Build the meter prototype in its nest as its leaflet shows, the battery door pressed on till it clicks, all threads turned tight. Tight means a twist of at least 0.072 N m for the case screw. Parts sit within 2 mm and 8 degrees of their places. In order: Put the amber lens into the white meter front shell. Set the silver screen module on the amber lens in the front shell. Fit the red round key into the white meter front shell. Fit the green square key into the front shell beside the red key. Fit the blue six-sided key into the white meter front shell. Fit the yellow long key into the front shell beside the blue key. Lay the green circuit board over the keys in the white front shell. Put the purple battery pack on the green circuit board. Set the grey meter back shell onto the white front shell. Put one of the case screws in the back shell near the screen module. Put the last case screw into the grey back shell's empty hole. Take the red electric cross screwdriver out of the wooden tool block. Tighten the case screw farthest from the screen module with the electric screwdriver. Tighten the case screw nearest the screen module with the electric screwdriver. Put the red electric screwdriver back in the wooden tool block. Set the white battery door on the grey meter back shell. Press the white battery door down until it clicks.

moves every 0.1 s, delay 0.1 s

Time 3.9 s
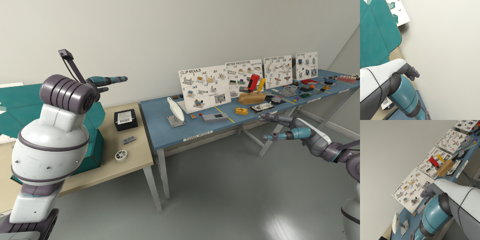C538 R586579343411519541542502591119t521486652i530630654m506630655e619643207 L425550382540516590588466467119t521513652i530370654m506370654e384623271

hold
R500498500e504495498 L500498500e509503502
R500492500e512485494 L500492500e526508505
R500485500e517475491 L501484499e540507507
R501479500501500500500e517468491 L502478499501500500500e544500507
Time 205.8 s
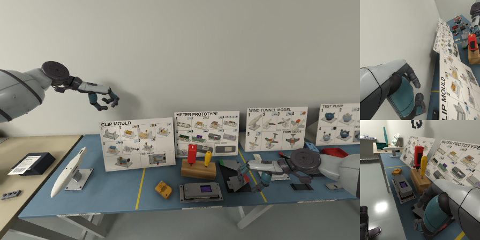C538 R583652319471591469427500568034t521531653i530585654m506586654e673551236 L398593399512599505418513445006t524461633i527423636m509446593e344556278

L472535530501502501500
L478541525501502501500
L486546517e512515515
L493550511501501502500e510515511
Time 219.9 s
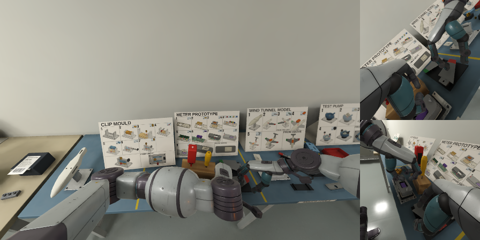C538 R583652319471591469427500568034t521531653i530585654m506586654e673551236 L545647319497599516467515407003t524459634i526424636m509446592e429627307

B478491501
B463484502
B452480503
B448478503
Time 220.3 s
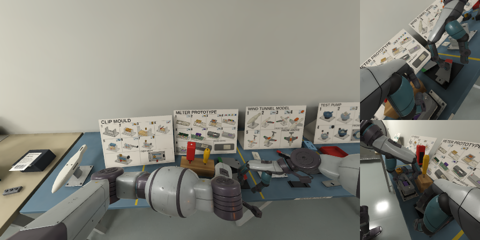C538 R583652318471591469427501568034t521531653i530585654m506586654e675551231 L545647318497599516468514406003t524459634i526424636m509446593e430626302

L501499497 B450480503
B460483502
B474489502
B489495501
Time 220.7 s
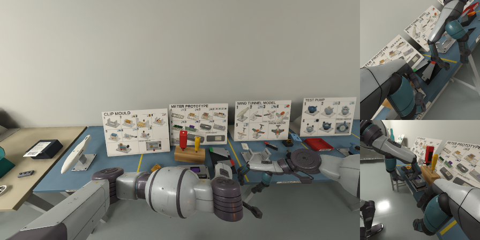C537 R583651320471591470427499568034t521531653i530585654m506586654e672551238 L545647320497599517467515407003t524459634i526424636m509446593e428627309

hold
hold
hold
hold
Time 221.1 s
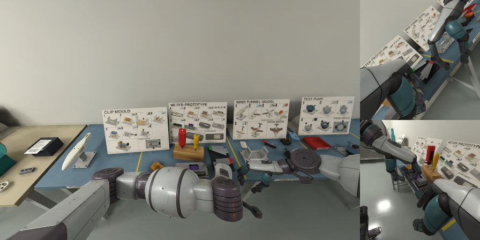C538 R583652319471591469427500568034t521531653i530585654m506586654e673551235 L545647319497599516468514407003t524459634i526424636m509446593e429626306

hold
hold
hold
hold
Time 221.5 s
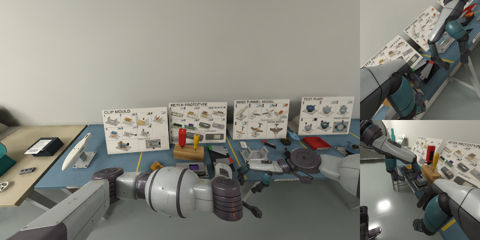C538 R583652319471591469427500568034t521531653i530585654m506586654e672551236 L545647319497599516467515407003t524459634i526424636m509446593e428627307

R493485506501499499500t500497500i500503500m500502500
R487469510502497499500t500493500i500507500m500506500
R482455514502496498500t500490500i500510500m500509500
R479452515502495498500t501490500i500510500m500510500
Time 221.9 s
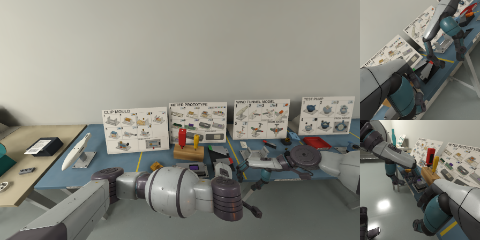C538 R580644322473592470425499566043t521526653i530589654m506590654e672551237 L545647319497599516467515407003t524459634i526424636m509446593e428627307

R478449518503495498500
R477450518503495498500
R475452520503494498500t500499500
R470455523504493498500
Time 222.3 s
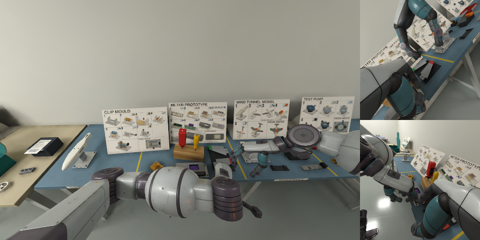C538 R571623329478594472421499561059t522518653i530597654m506598654e672552243 L545647319497599516467515407003t524459634i526424636m509446593e428627307

R466462527505493498500
R462469530505492497500e486510552
R458478533506491497500e481511558
R455484535507490497500
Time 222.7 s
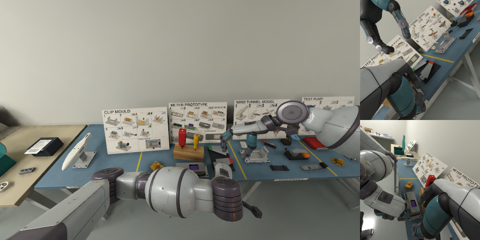C538 R557608340485596476414499552059t522518653i530598654m506598654e666557264 L545647319497599516467515407003t524459634i526424636m509446593e428627307

R454492535507490497500
R454498535507490497500
R454500535507490498500
R454500535508490498500e464507553
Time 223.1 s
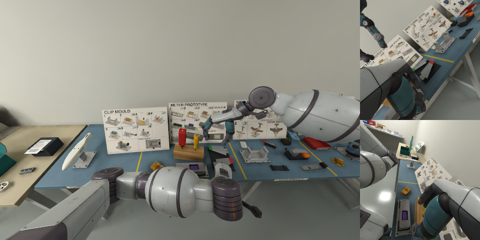C538 R538605355492598484408499539059t522518653i530598654m506598654e653563288 L545647319497599516467515407003t524459634i526424636m509446593e428627307

R454500535508490498500e463504550
R454500535508490498500e460504547
R454500535508490498500e459505544
R457501534509490498500e459504539
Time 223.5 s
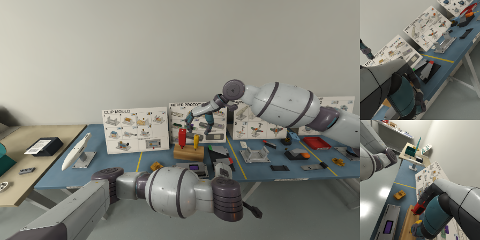C538 R519605370496600493403498525059t522518653i530598654m506598654e637565308 L545647319497599517467515407003t524459634i526424636m509446593e428626307

R466508526507492499500e468506528
R478512517505495500500e479506516
R491510508
R498504502
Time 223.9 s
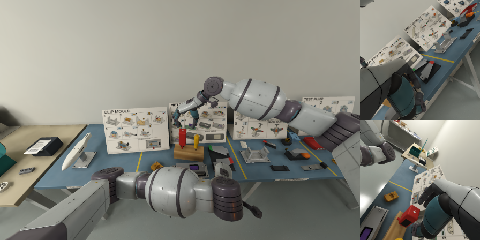C538 R507608380498600500401498515059t522518653i530598654m506598654e627567317 L545647319497599516467515407003t524459634i526424636m509446593e429627307

hold
hold
hold
hold
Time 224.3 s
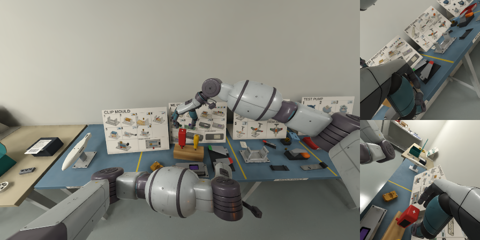C538 R507609380498600501401498515059t522518653i530598654m506598654e627567317 L545647319497599516467515407003t524459634i526424636m509446593e428627307

R495506495500499500500
R490513491
R491521492
R496523497
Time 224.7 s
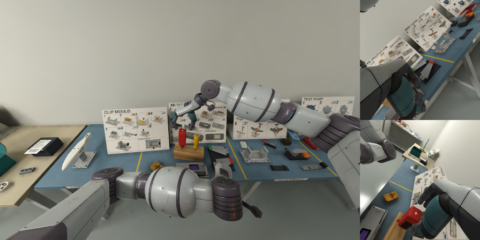C538 R504612378498600501401498514059t522518653i530598654m506598654e626569317 L545647319497599516467514407003t524459634i526424636m509446593e428627307

R499526499
R500526500
R500524500
R500520500e500506498
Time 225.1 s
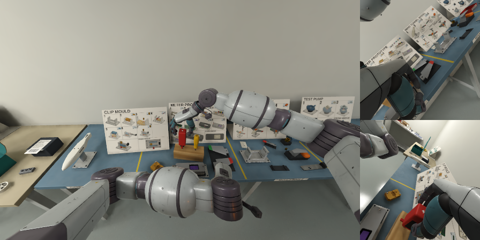C538 R504623378498600501401498514059t522518653i530598654m506598654e625574316 L545647319497599516467515407003t524459634i526424636m509446593e428627307

R500512500
hold
hold
Rt500502500i500499500m500499500
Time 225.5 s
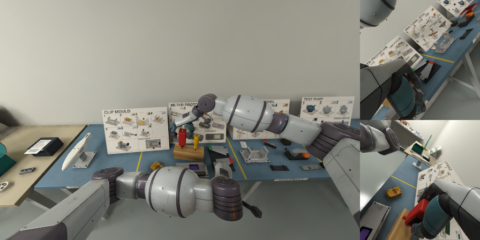C538 R504627378498600501401498514059t522518653i530598654m506598654e625575316 L545647319497599516467515407003t524459634i526424636m509446593e428627307

Rt500505500i500496500m500495500
Rt500505500
Rt500504500i500495500m500495500
Rt500504500i500496500m500495500
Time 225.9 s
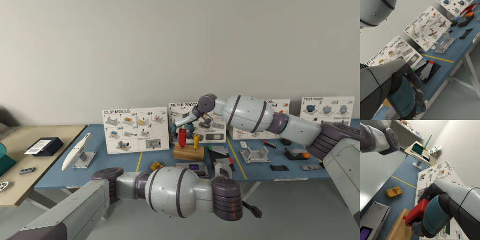C538 R504627378498600501401498514050t522523653i530593654m506593654e625575316 L545647319497599516467515407003t524459634i526424636m509446593e428627307

Ri500496500
Rt500503500i500496500m500496500
Rt500503500i500496500m500496500
Rt500504500i500496500m500496500
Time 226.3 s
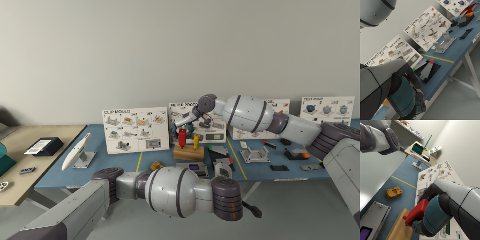C538 R504627378498600501401498514042t522526653i530588654m506588654e625575316 L545647319497599516467515407003t524459634i526424636m509446593e428627307

Ri500496500m500495500
Rt499500500i500501500m499500500
Rt500512498i500494499m500497499
Rt502526493i500486496m500493497
Rt503535489i500478494m501489496
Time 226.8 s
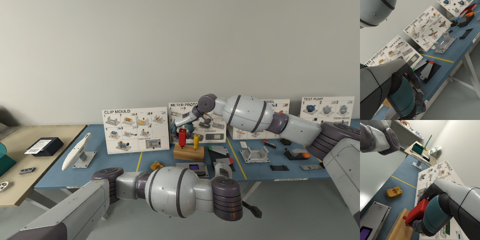C538 R504627378498600501401498514037t522529653i530586654m506586654e625575316 L545647319497599516467515407003t524459634i526424636m509446593e428627307

Rt503533490m501488496
Rt503533490i499478494m500487496
Rm500487496
hold
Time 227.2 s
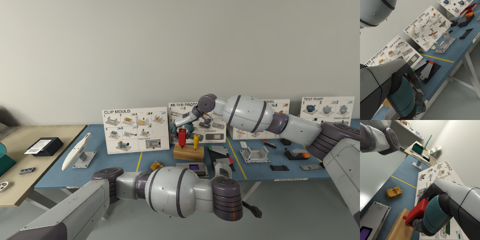C538 R504627378498600501401498514036t522529653i529585654m506586654e625575316 L545647319497599516467515407003t524459634i526424636m509446593e428627307

hold
L495500507498498495500t500503499i500497499
L489500515496496490500t500506499i499495499
L483501521494494486500t500505500
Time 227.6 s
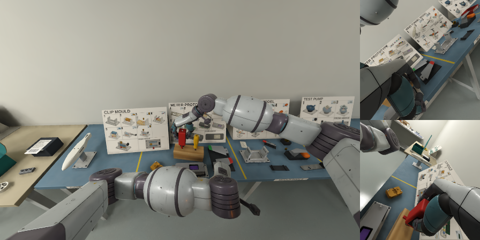C538 R504627378498600501401498514036t522529653i529585654m506585654e625575316 L543647322503599514471514405007t524461633i526422635m509446593e423628305

R499498500 L481501523493494484500
R499485500 L481501524493493483500i500499500e459505479
R500469500 L482501524494493482500e460504478
R500456500 L482500523495493482500e462503476
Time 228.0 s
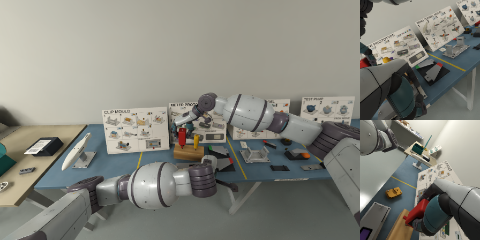C538 R504623377498600501401498514036t522529653i529585654m506585654e626574315 L538647330522597506481510402011t524464633i526419635m509446593e412630298

R500452500 L481502522495493482500e464505473
R500451499 L481505523496493482500e466505471
R503453496500502499500 L481510523496493482500
R512463485500508500500 L481517523496493482500
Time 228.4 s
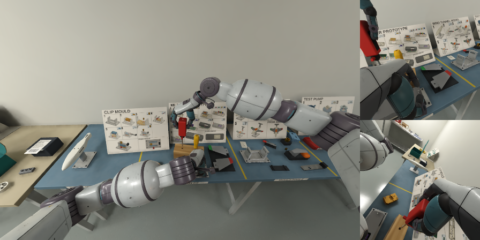C538 R504604377498600501401498514036t522529653i529585654m506585654e626566317 L532648339545589502493506400011t524464633i526419635m509446593e397631289

R524473474500514500500 L482523521497493482500
R536485466499517500500 L487527515499494486500
R542491465499516501500e544488458 L493525509500496491500e490508477
R544503465499514501500 L497516504e496504489
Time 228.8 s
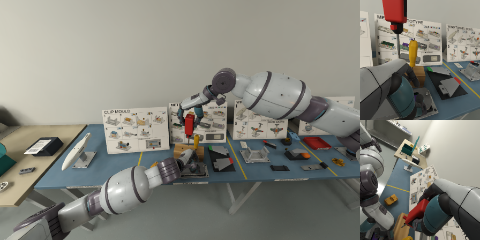C538 R514595367499600501406498533036t522529653i529585654m506585654e637560309 L526656347563578503502502400011t524464633i526419635m509446593e388635275

R541514466499511500500 L499507502
R534525467499507500500
R527531471499504500500 L500501500500500500500
R518532480
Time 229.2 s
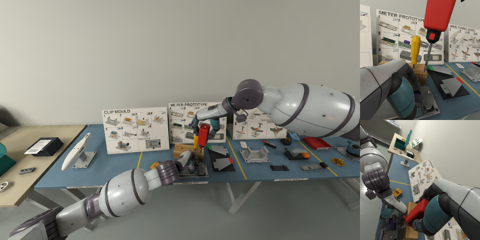C538 R531603352498600501411497546036t522529653i529585654m506585654e655559286 L526659348564576504503502400011t524464633i526419635m509446593e386636272

R509529490
R502517497 L500500500
hold
R500499501
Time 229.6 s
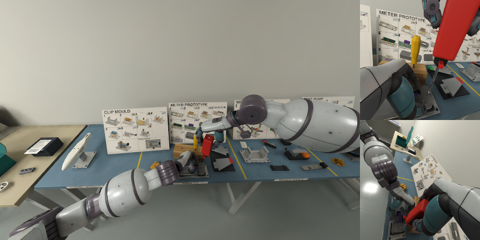C538 R534612349498600501412498547036t522529653i529585654m506585654e657562282 L526659348564576504503502400011t524464633i526419635m509446593e387636272

hold
hold
hold
R500502499501501500500 L500503500
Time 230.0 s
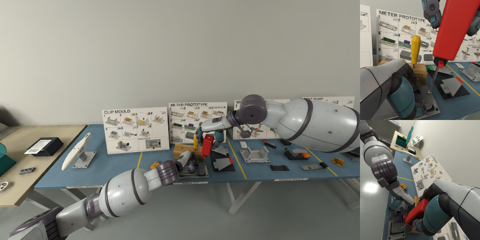C538 R534612349498600501412498547036t522529653i529585654m506585654e657562282 L526659348564576504503502400011t524464633i526419635m509446593e387636272

R501505498 L501506499
R501507498501500500500 L501509499
R501506499501500500500 L502508499
R500505499
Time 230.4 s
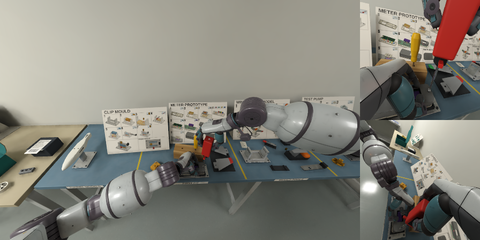C538 R534614349498600502412497547036t522529653i529585654m506585654e658563281 L526661348565576504503502400011t525464633i526419635m509446593e387637271

R500505500
R500504501 L500504500
R501503501 Lt498502501
R501504500
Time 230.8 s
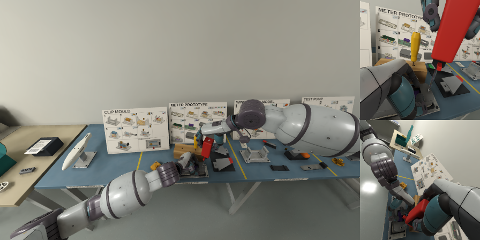C538 R534616349498600502412497547036t522529653i529585654m506585654e658563281 L526662347565576504503502400010t526463632i526419635m509446593e387637271

R501505500 Lt497503502
hold
hold
hold
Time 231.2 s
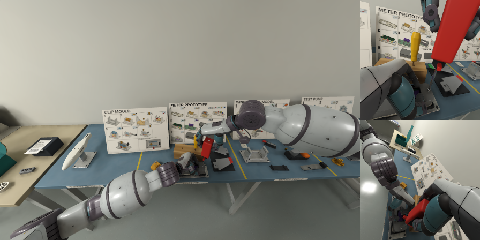C538 R534616349498600502412497547036t522529653i529585654m506585654e658563281 L526662348565576504503502400010t526463632i526419635m509446593e387637272

Lt496504502
R501504501 Lt496504503
R501505501 Lt496505503
Lt496505503
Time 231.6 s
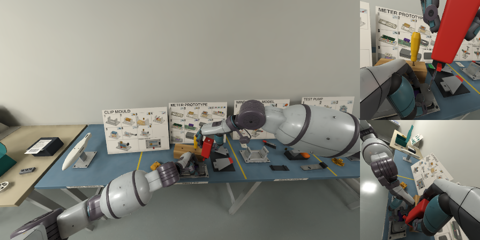C538 R534616349498600502412497547036t522529653i529585654m506585654e658563281 L526661348565576504503502400010t525463633i526419635m509446593e387637272

hold
Lt495505502
hold
L501504501501500500500
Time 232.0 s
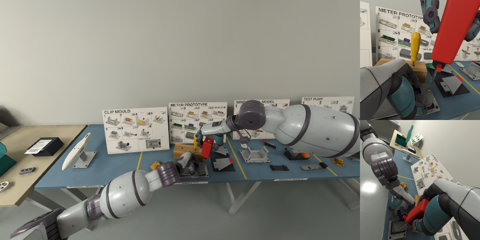C538 R534616349498600502412497547036t522529653i529585654m506585654e658563281 L526661348565576503503502400011t525464633i526419635m509446593e387637272

R500505500 Lt497504502
L500505500t499500500i500502499m500500498
L500505500t500499499i500503499m500501496
R501505501500500500500
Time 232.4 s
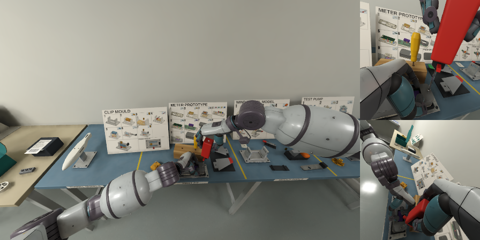C538 R534616349498600502412497547036t522529653i529585654m506585654e658564281 L526661347565576504503502400010t525463632i526420635m509446592e387637272

Lt499502501i500498501m499500502
R501505501 Lt498502502
Lt498503503m500499503
Lt497503503
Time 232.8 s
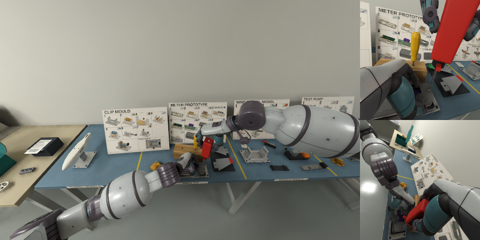C538 R534616349498600503412497547036t522529653i529585654m506585654e658564281 L526662347565576504503503400010t526463632i526419635m508446592e387637271

hold
R501506501 Lt497503502
Lt497503502
Lt497504502
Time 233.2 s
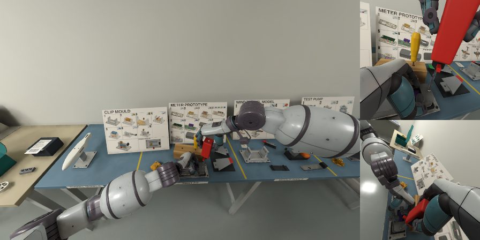C538 R534617349498600503412497547036t522529653i529585654m506585654e658564281 L526661348565576504503503400010t525463633i526419635m509446593e387637272

Lt496504502
hold
hold
Lt496504502
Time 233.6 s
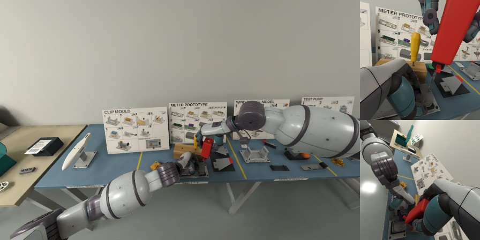C538 R534617349498600503412497547036t522529653i529585654m506585654e658564281 L526661348565576504503503400011t525464633i526419635m509446593e387637272

hold
hold
Lt496504502
hold
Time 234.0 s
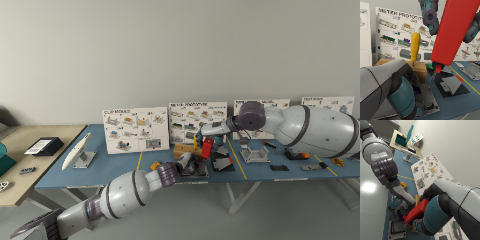C538 R534617349498600503412497547036t522529653i529585654m506585654e658564281 L526661348565576504503503400011t525464633i526419635m509446593e387637272

hold
hold
Lt496504502
hold
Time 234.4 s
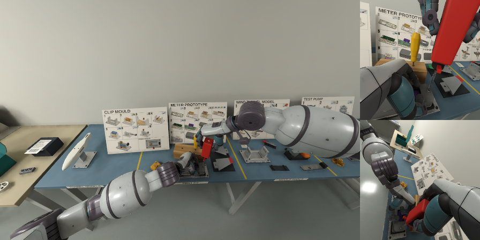C538 R534617349498600503412497547036t518529653i530585654m506587654e658564281 L526661348565576504503503400011t525464633i526419635m509446593e387637272

Lt495505502
Rt511533490m500485495
hold
Rt516534490i499482494m500483495
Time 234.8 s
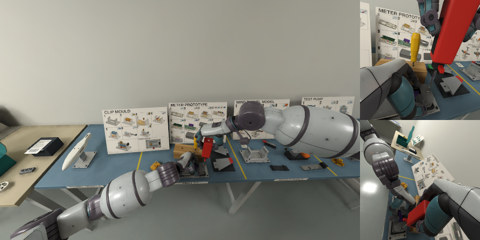C538 R534617349497600503411496546036t512529652i530582654m507589655e658564281 L526661348565576504503503400012t524464633i526419635m509446593e387637272

hold
Rt519535490
hold
Rt520535490 Lt496505501
R502502501500501499500
R502500501500499499500t521535489m499483495
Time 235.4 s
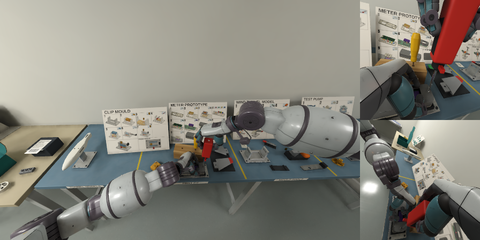C538 R534617349498600503411497545036t512529652i530582654m507588655e658564281 L526661348565576504503503400012t524465633i526419635m509446593e387637272

R501498502500494500500e499495502
R501496502499490500500t521536489 Lt496504501
R502495501500488500500 Lt496503500
R501494501500488500500
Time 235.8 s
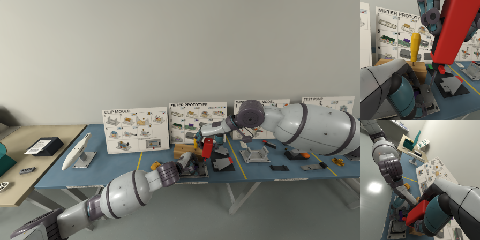C538 R534617349498600502406497535036t517528653i530583654m507587655e657563282 L526661348565576504503503400013t524466633i526419635m509446593e387637272

R501493501500490500500m499487495
R500492501500492500500 Lt497502500
R500492501500494500500
R500493500499495500500t510535488i499478493
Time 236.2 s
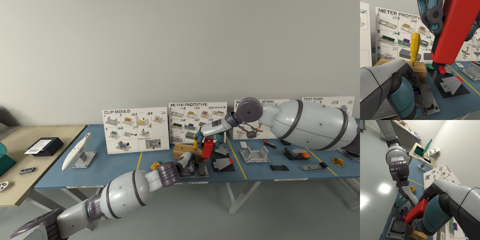C538 R534616349497600502401497517036t524529653i530585654m505585655e655564285 L526661348565576504503503400014t524467631i526419635m509446593e387637271

R501494500499495500500
R501494500500496500500 Lt496502501
Rt499534488i500478493m501489496
R500494500 Li499500501
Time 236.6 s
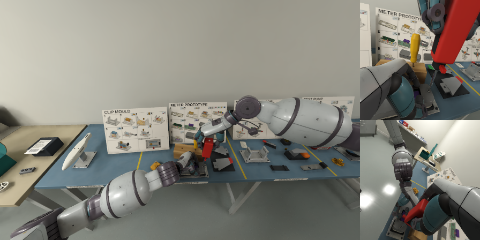C538 R534615349497600502400497509035t527529653i529586654m505584654e655564286 L526661348565576504503503400014t524467630i526419635m509446593e387637272

hold
Lt500500501
Lt500500502
Lt500499501
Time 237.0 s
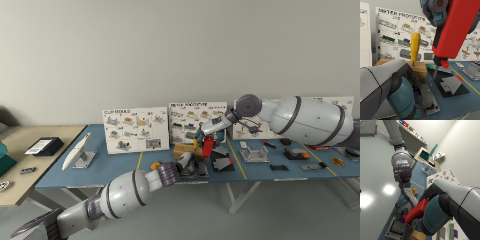C538 R534614349497600502401497510035t524529653i529585654m505585654e655564286 L526662348565576504503503400014t523467630i526419636m509446593e387637272

R501501501t502534489
R501502501 Lt499499500
Lt499498500
Li500500499
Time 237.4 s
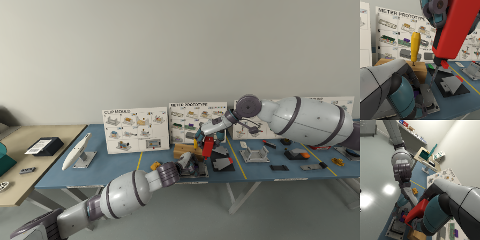C538 R534614349497600502401497510035t524529653i529585654m505585654e655564286 L526662348565576504503503400013t524466631i526419636m509446593e387637271

hold
Lt499500500
R500498500t503534489 L498499501
R500495500 L492490501
R495492500500501500500 L481485500
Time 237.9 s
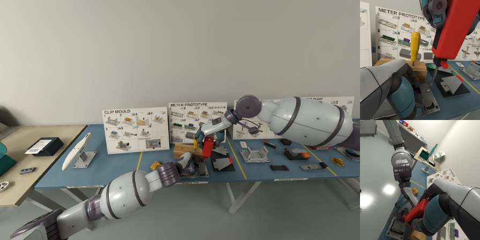C538 R534614349497600502401497510035t524529653i529585654m505584654e655564286 L526661347565576504503503400011t523464630i526419635m509446593e386636271

R482493499500505500500 L465488499t501500502e467480493
R469496498500509500500e489500519 L453496498e457475486
R460498498500511500500e484500524 L447500499t501500502e455472481
R458497499500512500500 L451502499e460473479
